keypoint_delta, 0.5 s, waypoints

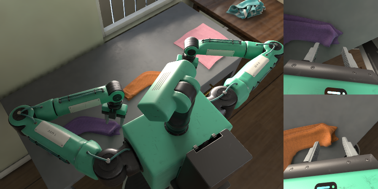R 221 1015 836, -5 100 1, 98 5 -19, 62. L -150 1011 526, -11 97 -21, 97 6 -21, 62. Base. Camera 1842, -1 83 56, 100 2 0

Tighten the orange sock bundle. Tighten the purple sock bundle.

R499500499499500501499500501 L500503499500498497500499498 B500500501
